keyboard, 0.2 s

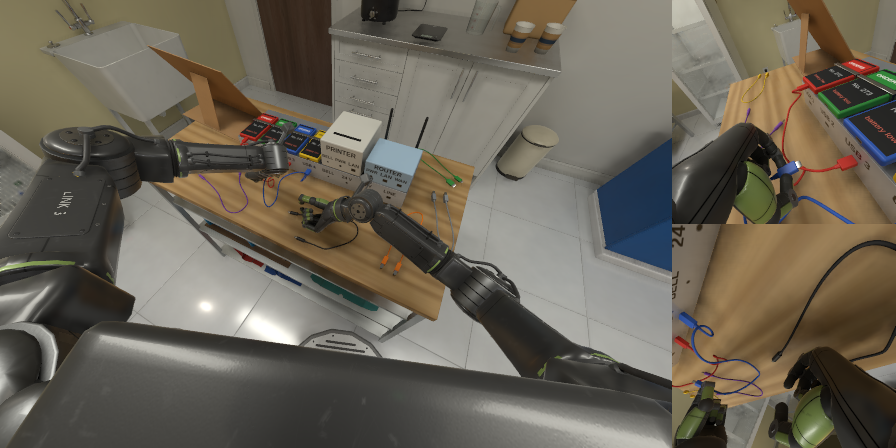R -109 515 399, -94 -1 35, -1 100 -1, 10, tips 17 29 106, 18 64 108, 7 43 74, -10 40 66, -21 39 60. L -216 531 542, 11 92 37, 92 5 -39, 1, tips 19 -34 106, 19 -56 108, 7 -45 63, -10 -43 56, -22 -42 51. Base. Head 7 57. Camera 603, 0 84 54, 100 0 0

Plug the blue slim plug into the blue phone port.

L> a1 r1 k3 e2 x1
